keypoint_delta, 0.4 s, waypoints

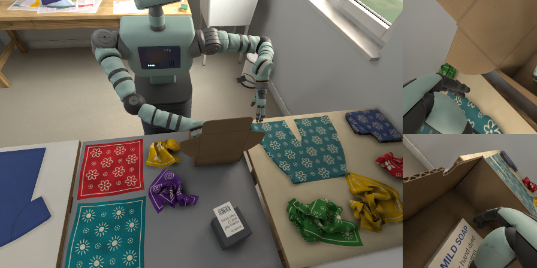R 126 905 597, 0 100 0, 99 0 17, 81, tips 13 -18 99, 17 97 100, 3 98 101. L 300 722 672, 0 100 0, -15 0 99, 81, tips 13 10 103, 18 -89 104, 3 -90 105. Base. Camera 1704, 5 80 59, 100 -6 0

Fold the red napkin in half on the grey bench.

R487394503501500503501500497t500500500i500499499m500500499 L500500500500500500500500500 B500500500
